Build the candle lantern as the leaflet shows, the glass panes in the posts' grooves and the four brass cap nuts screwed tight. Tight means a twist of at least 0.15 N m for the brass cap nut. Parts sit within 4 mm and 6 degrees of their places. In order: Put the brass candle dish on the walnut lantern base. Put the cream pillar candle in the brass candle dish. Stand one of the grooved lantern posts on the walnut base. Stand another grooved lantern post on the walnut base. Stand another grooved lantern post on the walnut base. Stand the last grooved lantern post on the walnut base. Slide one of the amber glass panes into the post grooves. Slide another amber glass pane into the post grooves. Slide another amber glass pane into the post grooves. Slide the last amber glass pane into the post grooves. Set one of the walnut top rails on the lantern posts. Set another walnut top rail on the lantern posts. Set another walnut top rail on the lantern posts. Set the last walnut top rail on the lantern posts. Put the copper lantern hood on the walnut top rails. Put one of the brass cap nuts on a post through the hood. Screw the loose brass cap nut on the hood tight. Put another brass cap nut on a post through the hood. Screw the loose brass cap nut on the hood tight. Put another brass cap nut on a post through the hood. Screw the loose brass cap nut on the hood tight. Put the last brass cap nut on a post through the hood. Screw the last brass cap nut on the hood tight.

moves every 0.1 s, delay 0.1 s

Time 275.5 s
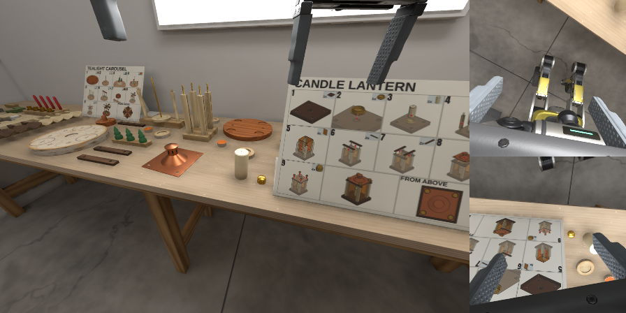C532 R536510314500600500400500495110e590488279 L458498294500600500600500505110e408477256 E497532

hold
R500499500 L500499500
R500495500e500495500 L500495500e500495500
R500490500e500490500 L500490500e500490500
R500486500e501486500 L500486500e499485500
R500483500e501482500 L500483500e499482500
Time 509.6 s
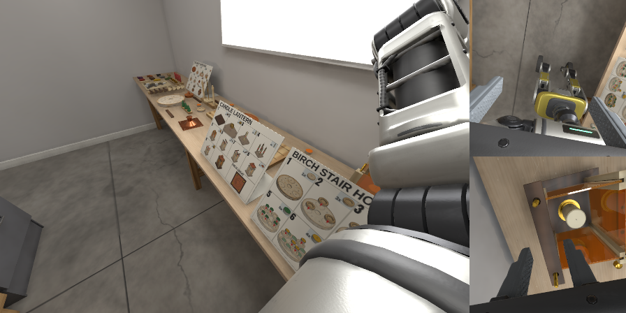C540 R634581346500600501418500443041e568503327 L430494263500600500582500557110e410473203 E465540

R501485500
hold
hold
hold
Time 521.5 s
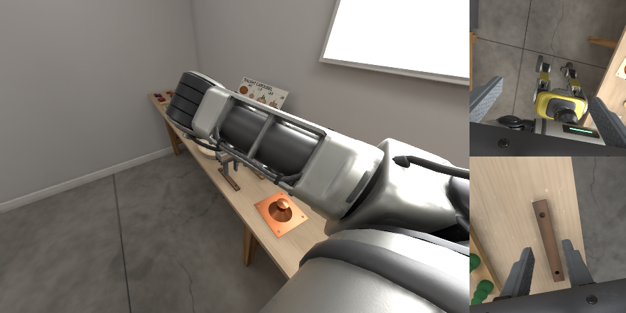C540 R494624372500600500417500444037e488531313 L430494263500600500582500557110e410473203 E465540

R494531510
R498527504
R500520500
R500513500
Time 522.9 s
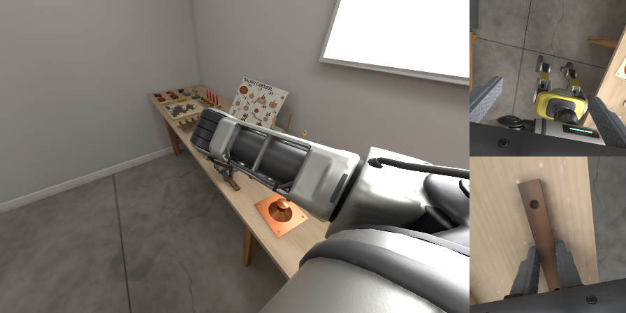C540 R492639375500600500418500443022e491542316 L430494263500600500582500557110e410473203 E465540

R500495500
R500488500
R500479500
R500470500
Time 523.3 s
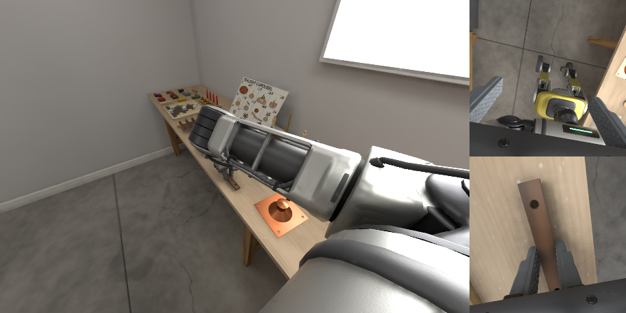C540 R492636375500600500418500443022e490538315 L430494263500600500582500557110e410473203 E465540

R500459500
R500451500e494467492
R500448500e496464490
R501448499e497467489
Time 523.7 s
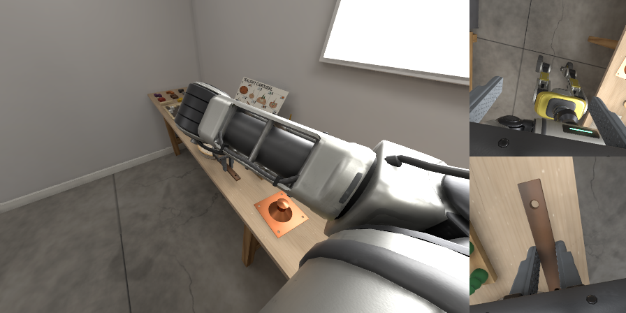C540 R492617375500600500418500443022e487525312 L430494263500600500582500557110e410473203 E465540

R504448499e499469490
R508448498
R514450495
R521454492
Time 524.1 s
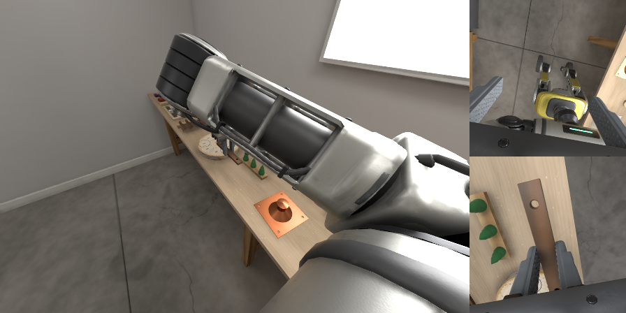C540 R495595374500600500418500443022e487512307 L430494263500600500582500557110e410473203 E465540

R530460490
R537467489
R543476487e511476496
R547484485e513478498
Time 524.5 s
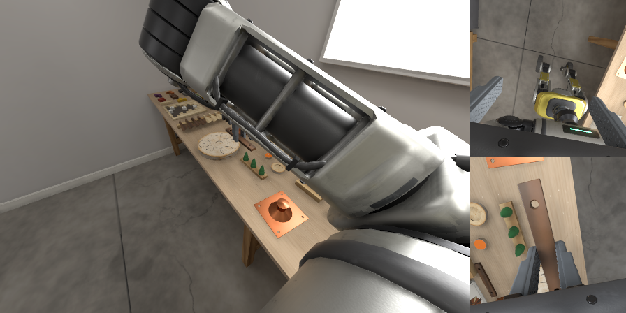C540 R508578370500600500418500443022e490500303 L430494263500600500582500557110e409473203 E465540

R549491484e513482501
R550496484e514485504
R550499484
R551500484
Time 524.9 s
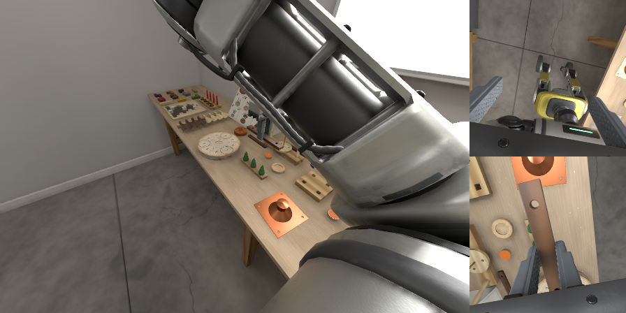C540 R530575363500600500418500443022e497493305 L430494263500600500582500557110e409474203 E465540

R550500484500499500500
R550500484
R550500484e527488512
R551500483e530488512
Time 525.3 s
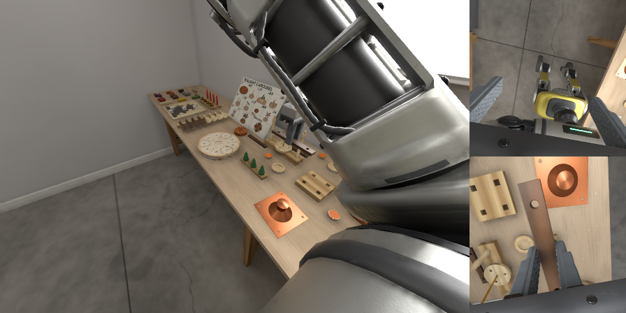C540 R551575356499600500418499442022e507489310 L430494263500600500582500557110e409473203 E465540

R550500484e532490512
R550500484e533492512
R550499484500500499500e535494511
R551500483
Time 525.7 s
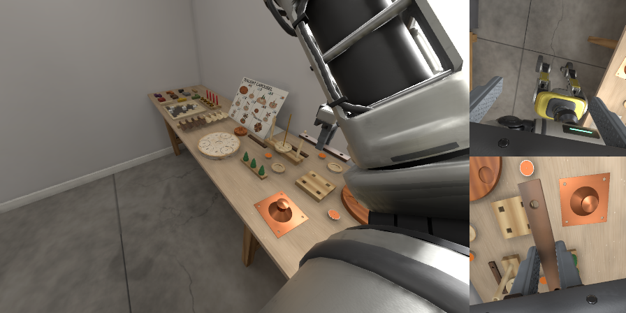C540 R573575348499600500418499442022e522485315 L430494263500600500582500557110e409474203 E465540

R551500484
R550500484
R550500484
R550500484e542500503
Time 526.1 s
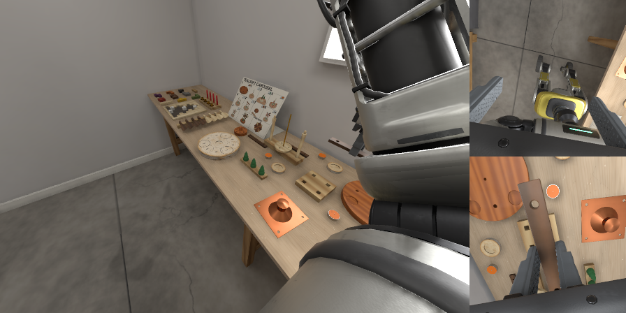C540 R595575341500600500418500442022e539484319 L430494263500600500582500557110e409473203 E465540

R550500484
R550500484
R546500485
R538500487
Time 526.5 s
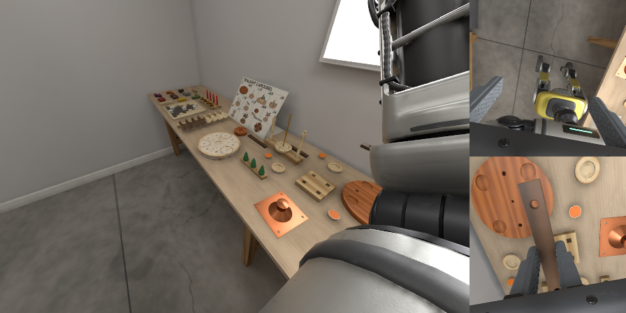C540 R617575334500600500418500442022e557486320 L430494263500600500582500557110e409473203 E465540

R522500493
hold
R500499500
hold
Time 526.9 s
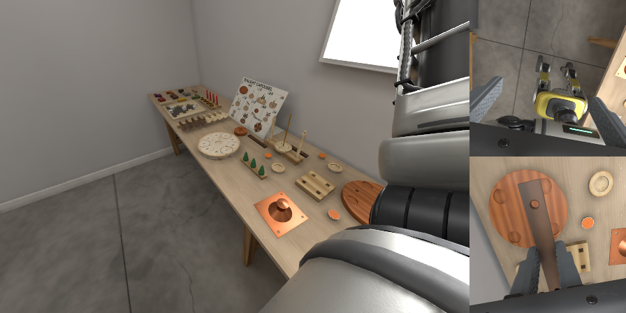C540 R625575332500600500418500442022e562487319 L430494263500600500582500557110e409473203 E465540

B499500500
B497500500
B492500500
B487500500
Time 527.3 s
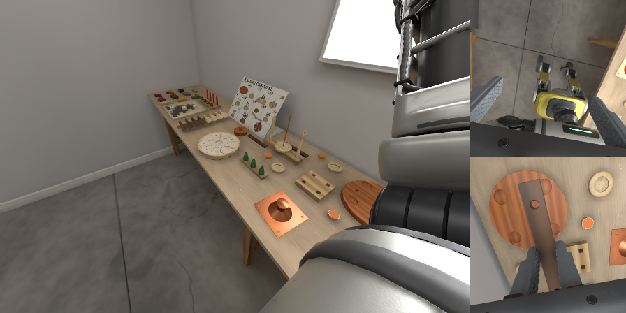C540 R625575332500600500418500442022e562487319 L430494263500600500582500557110e410473202 E465540

B481500500
B475500500
B470500500
B465500500
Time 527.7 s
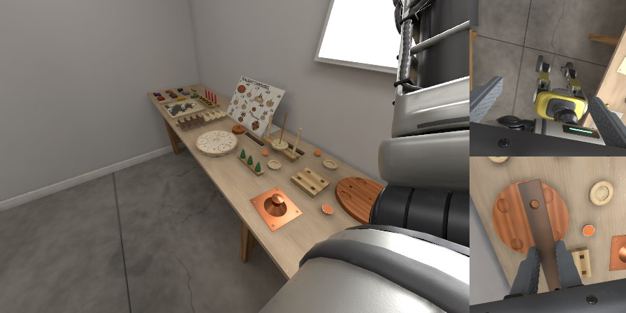C540 R625575332500600500418500442022e563487318 L430494263500600500582500557110e411473201 E465540

B460500500
B456500500
B452500500
B447500500
